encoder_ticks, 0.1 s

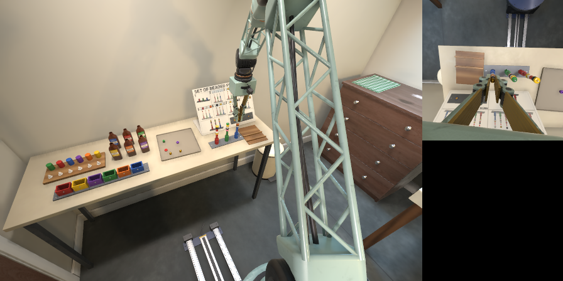R joints 22 47 88 0 45 164, 842 -323 168, 0 0 -100, 9 100 0, 13. Torso joints 146. Camera 56 178 803, 69 -28 -67, -38 -92 0
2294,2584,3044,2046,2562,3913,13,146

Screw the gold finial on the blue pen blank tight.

2294,2587,3043,2045,2562,3914,8,146
